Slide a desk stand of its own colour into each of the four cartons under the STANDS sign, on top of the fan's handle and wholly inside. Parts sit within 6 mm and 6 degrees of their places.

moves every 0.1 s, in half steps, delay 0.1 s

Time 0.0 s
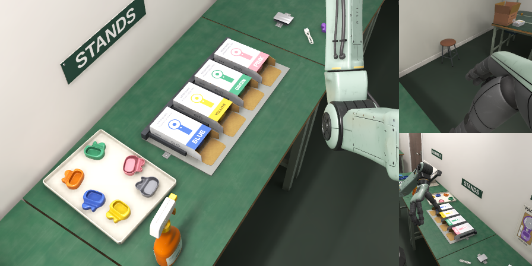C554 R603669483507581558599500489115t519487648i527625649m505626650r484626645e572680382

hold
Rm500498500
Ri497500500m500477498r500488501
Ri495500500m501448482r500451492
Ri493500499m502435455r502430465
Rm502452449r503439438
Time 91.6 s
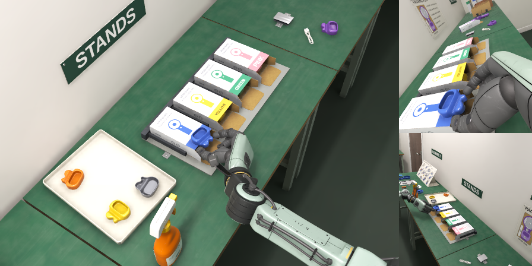C554 R501738413435551556566500576026t519525649i520587650m508552589r486548579e589704306

Rt500504500i500495500
Rt500504500i500495500
Rt500500499i500499500
Rt500506499i501494499m500500499r500501499
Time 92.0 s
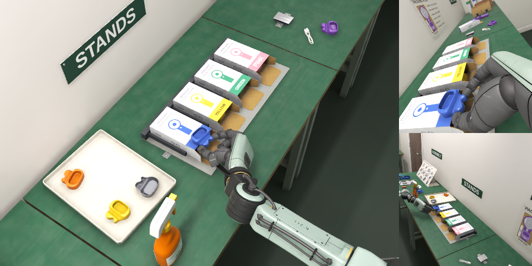C554 R501738413435551556566500576019t520529649i520583650m508552589r486548579e589704306

Rt501511497i502489497m500500496r500500497
Rt501516497i502485496r500500496
Rm500500496
Ri502485496m500500496r500500497
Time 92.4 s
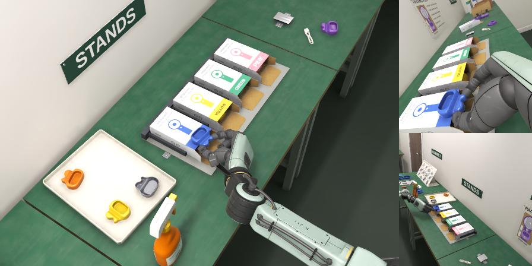C554 R501738413435551556566500576017t520531648i520581650m508553586r487548577e589704306

Rm500500496r500500497
Rm500500496r500500497
Rm500500496r500501497
Rt502515496m500500496r500501497
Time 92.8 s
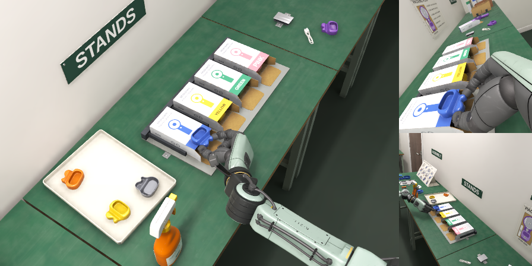C554 R501738413435551556566500576017t519531649i520581650m508553581r487548573e589704306

R506492498502498502500
R512486495502494502500m500501497r500501497
R523488489502490502500
R533494485504486504500
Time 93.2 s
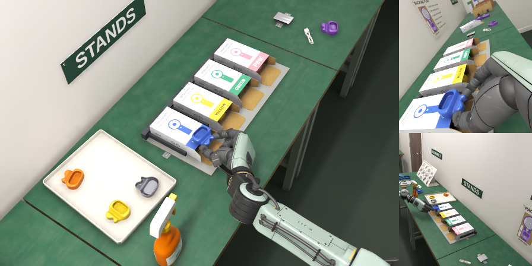C554 R502737412433550555564500577016t520531648i520581650m508553577r486549570e591704305

R539508484504482506500r500502499
R537524484504482504500
R525528489502488502500
R508528496502496502500
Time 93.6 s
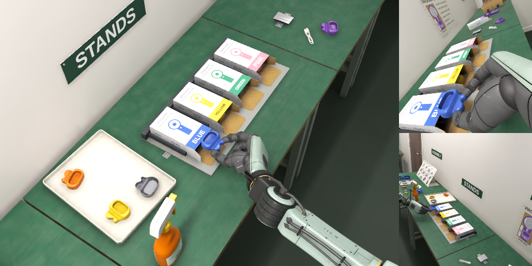C554 R509738408426547548554500584017t520531648i520581650m508554576r486551568e600704297

R502522500
R500514500
R500508500
hold
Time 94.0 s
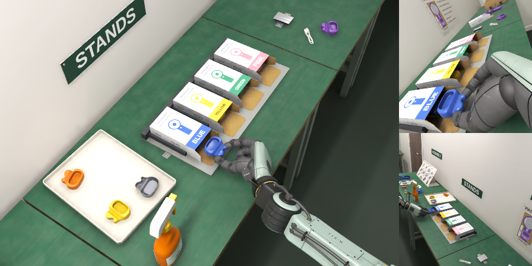C554 R510743408424546547552500585017t520531648i520581650m508554576r486552568e600704296

hold
hold
R492502506500500502500
R486504509500500506500
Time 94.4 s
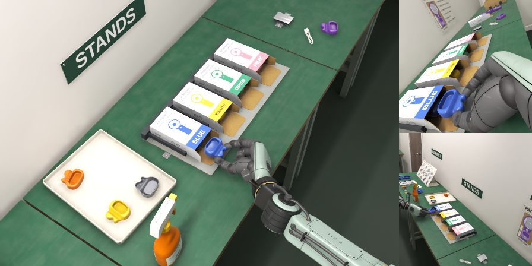C554 R510743408424545547553500585017t520531648i520581650m508554576r486552568e600704296

R486504509
R488500507
R492496506
R494496504
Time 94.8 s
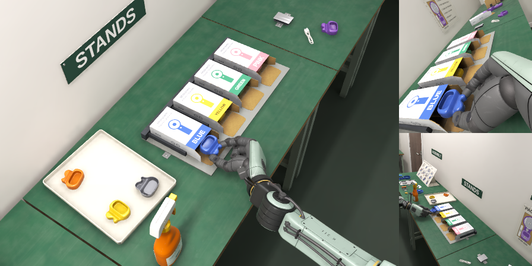C554 R507744410423544547553501585017t520531648i520581650m508554576r486552568e598704299

R492496506500500498500
R488498507498500496500
R492498506
hold
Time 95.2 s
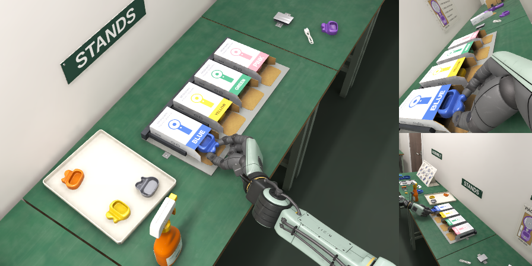C554 R505743411424545546553501585017t520531648i520581650m508554576r486552568e596704300

hold
hold
R490498508496500494500
R479496515494500490500
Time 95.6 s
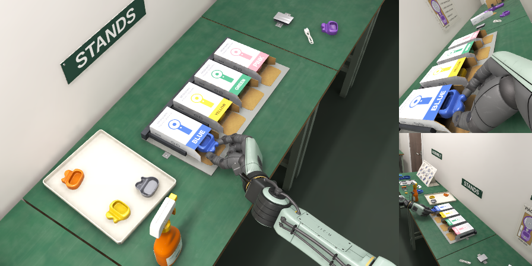C554 R505743411424546546553501585017t520531648i520581650m508554576r486552568e596704301

R471496519496500492500
R471500519498500496500
R477500515498500498500
R486500509
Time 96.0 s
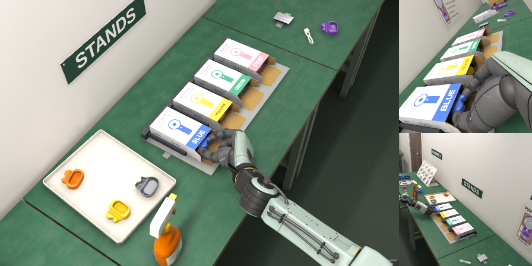C554 R499743415427551545553501585017t520531648i520581650m508554576r486552568e591704305

R490500506
R494500504
hold
R500502502
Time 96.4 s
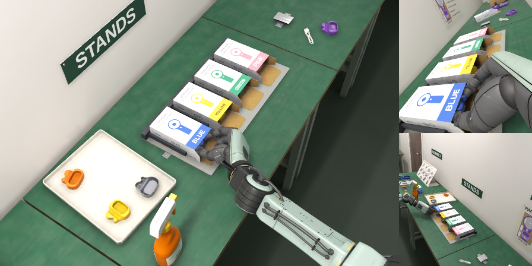C554 R497743417427551545553501585017t520531648i520581650m508554576r486552568e588704307

hold
hold
Rt501511498i502489498
Rt500504499i500496499
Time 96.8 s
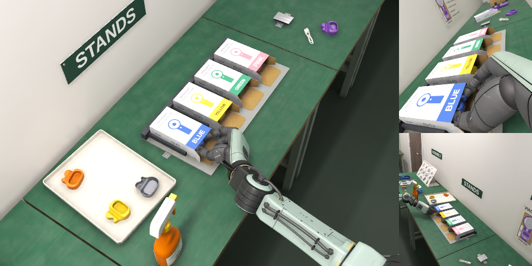C554 R497743417427551545553501585017t520531648i520581650m508554576r486552568e588704308

Rt500499500i500501500
hold
Rt500499500i500501500
Ri500501500
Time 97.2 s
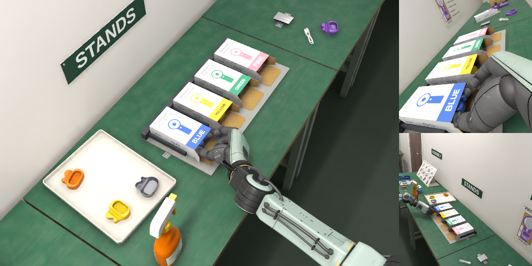C554 R497743417427551545553501585019t520529649i520583650m508554576r486552568e588704308

Rt500498500i500502500
hold
R502500498t500498500i499502500
R510500492502500504500t500499500
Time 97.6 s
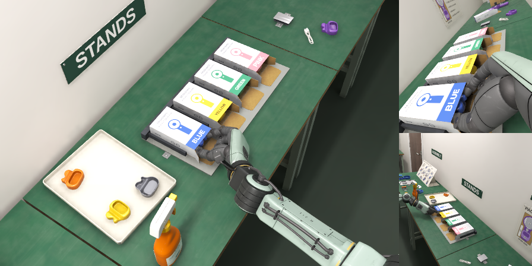C554 R497743417427551545553501585021t520528649i520584650m508554576r486552568e588704308

R521500485506500508500
R525500485508500508500i500499500
R521498487506500508500i500499500m500499506r500498505
R510498492504500506500i500501500m500499507r500497508
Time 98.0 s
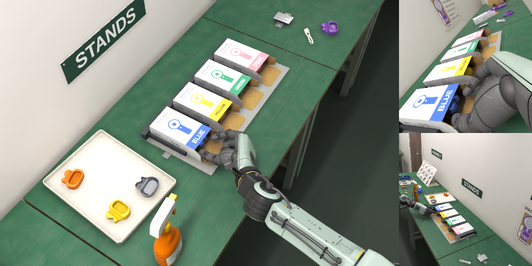C554 R501743414424546547553500585023t520527648i520585650m508554576r486552568e592704304

Ri500501500m500500507r500497508
Rm500500504r500499506
Rr500500504
R500500500t500501500i500498500m499500506r500500503
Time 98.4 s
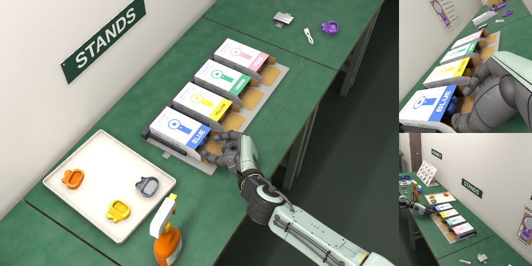C554 R502743413424544547553500585023t520527648i520586650m508553584r487548577e594704303

Rt500505500i501495500r500500502
Rt500508500i501492500
Rt500510500i501490500
Rt500502499i500496499
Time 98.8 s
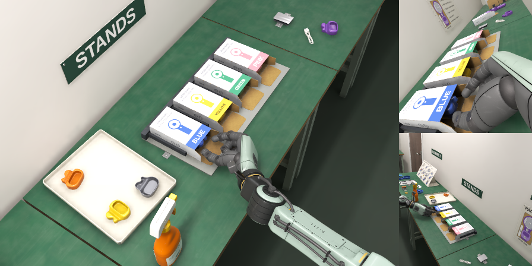C554 R502743413424544547553500585014t520533649i521580650m508553589r487549579e594704303

Rt500499500i500499500
Rt499500500i500498500
Rt500502501
Rt500504500i500497500
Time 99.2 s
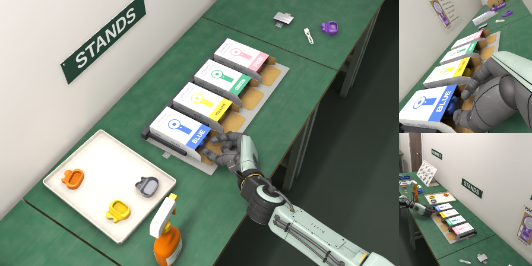C554 R502743414424544547553500585010t519535648i521576650m507553589r487549580e594704303

Rt500502500i500498500
Rt501508498i501492498m500499498r500500498
Rt500499500i499500500m500499500r500500501
Rt500505499i500496499m500500499r500500499
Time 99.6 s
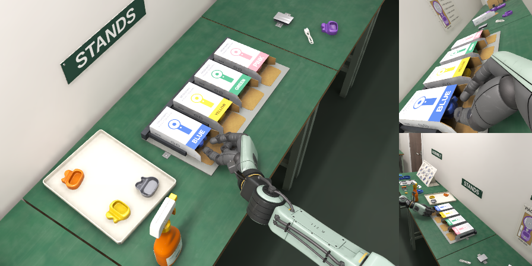C554 R502743414424544547553500585002t520540648i522570649m507552589r487549579e594704303

Rt499497501i499504501m500500501r500500501
Rt500501500i500499500
Rt500498501i500503501
hold
R498500500
R494500506
R488500509500502500500
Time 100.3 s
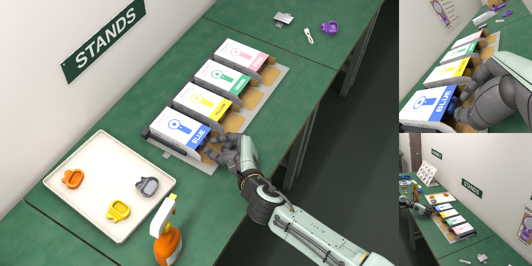C554 R502743413424544547553500585005t520539649i522573650m508552589r487549580e593704303

R485500511
R486502509
R488500507
R492500506
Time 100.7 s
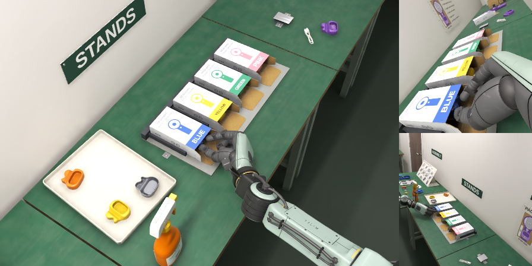C554 R499743416424544548553500584005t520539649i522573650m508552589r487549580e591704305

R494500504
R496500502i499501500
R494500502
hold
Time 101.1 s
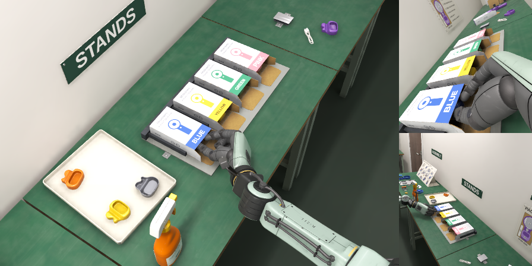C554 R498743416424544548554500584005t520539649i521573650m508552589r487549580e590704306

R496502502
hold
R498502502
R506502496i500502500
R517502489
R525500485i500501500
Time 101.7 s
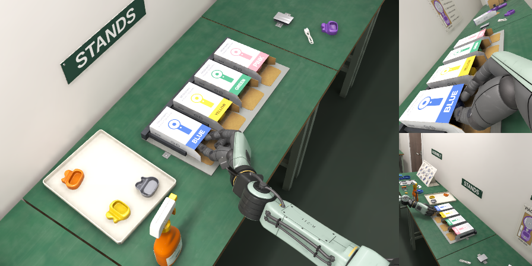C554 R498743416424544548554500584005t520539649i521573650m508552589r487549580e590704306

R529498481
R523498485i500499500
R516500491
hold
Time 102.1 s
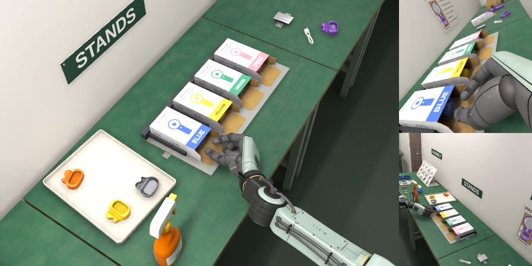C554 R504743413424544548553500585005t520539649i521574650m508552589r487549580e595704302

R502502498
hold
hold
R498480494498496498500t500498500i500502500
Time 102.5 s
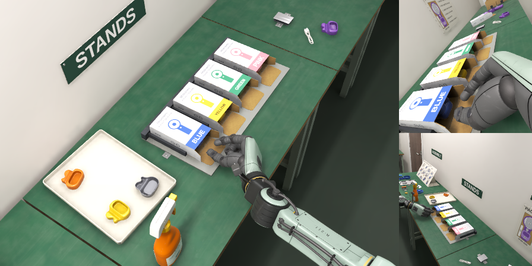C554 R505743412424544548553500584005t520539649i521573650m508552589r487549580e596704301

R496464490496490496500t500495500i499506500
R491462486494484494500t500492500i499509500
R481466481492480492500t500490500i498511500
R475470479490478490500t500489500i499511500
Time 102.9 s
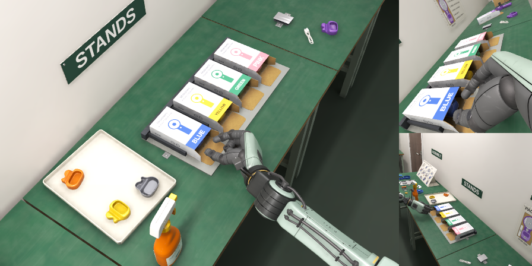C554 R503736409422548540546502589014t519533649i521580650m508552589r487549580e597704299

R471472479488474489500t500488500i499511500
R467472479489472487500t500488500i499511500
R463472476489470485500t500488500i499511500
R461474474489468485500i500508500
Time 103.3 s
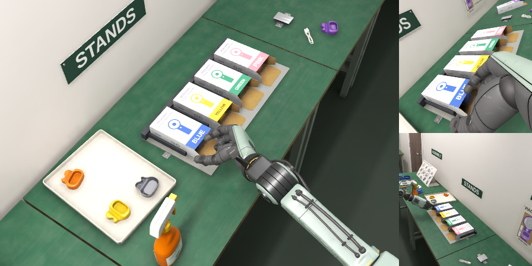C554 R496731403421558520529506596035t519519649i519594650m508552589r487549580e596704300

R461476474489468483500
R461478476491468484500
R461482476493468484500
R463486476493468484500
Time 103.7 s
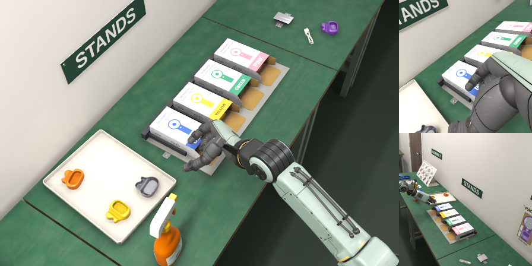C554 R488726397427568497506511599044t519513649i520600650m508552589r487549580e590704306

R461488476493468482500
R461490476495468482500
R461492476497470484500
R461494474497470484500
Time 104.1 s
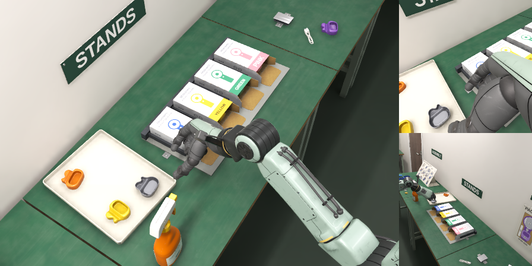C554 R480724390439576478484516598044t519513649i520600650m508552589r487549580e582703314

R461496474497468482500
R461498474499468482500
R459502474499470482500
R459504474499470482500
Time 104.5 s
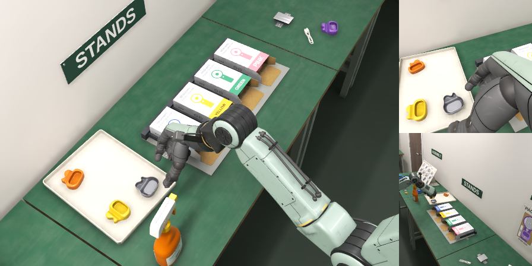C554 R472724384457583465464520591044t519513649i520600650m508552589r487549580e573701322

R459506474501468484500
R461508474503468484500
R461510472503470484500
R461510472505470484500
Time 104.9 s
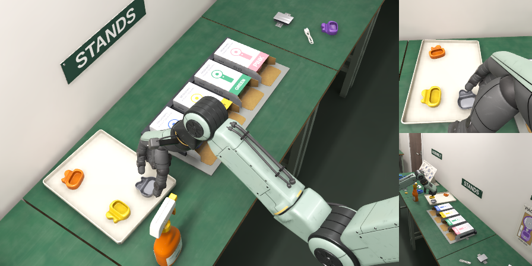C554 R464726377478588457447525581044t519513649i520600650m508552589r487549580e562696328

R459510472505470484500
R461510472505470484500
R463510472507470486500
R465510474507472488500
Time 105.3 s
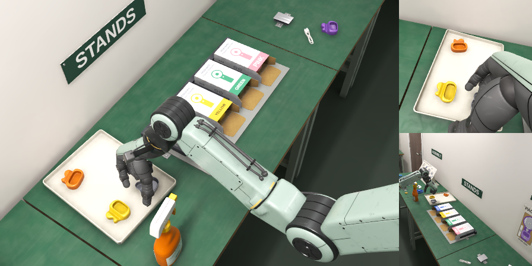C554 R456728371499591458433530567044t519513649i520600650m508552589r487549580e552691332

R475506481504480490500
R485504487502488494500
R492502494502494498500
hold
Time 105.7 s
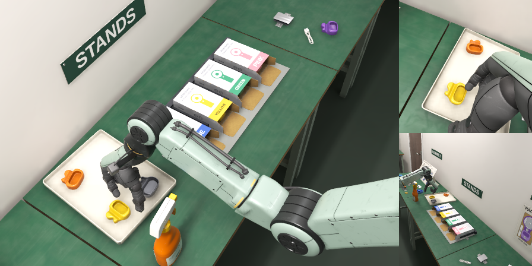C554 R452730367510592461426533558044t519513649i520600650m508552589r487549580e544687333

hold
R502510498
R500522494
R498534492498502502500
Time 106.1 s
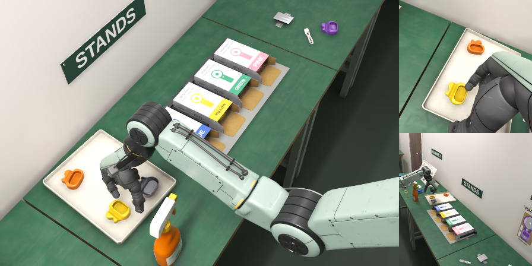C554 R452731367510592462426533558044t519513649i520600650m508552589r487549580e544687332

R498540494
R500536496
R500526498
R500516498
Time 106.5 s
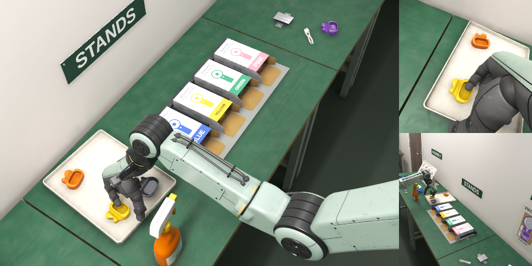C554 R451739366509592461426533559044t519513649i520600650m508552589r487549580e546688331

R500510500
R496504508
R491500516
R485500525
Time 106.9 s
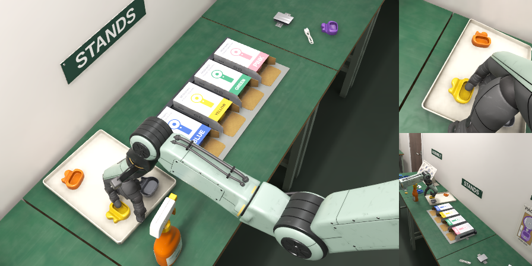C554 R451741367509592461426533559044t519513649i520600650m508552589r487549580e545688331

R481500533
R478500537
R478498537
R480498535
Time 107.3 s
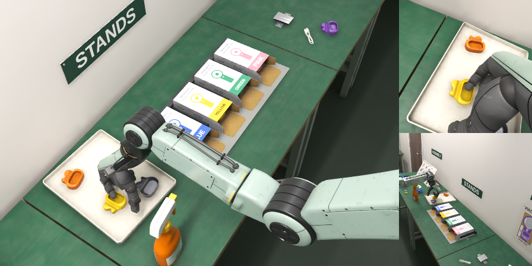C554 R447741374509591460426533558044t519513649i520600650m508552589r487549580e541684336

R483500529
R487500521
R491498516
R496490508
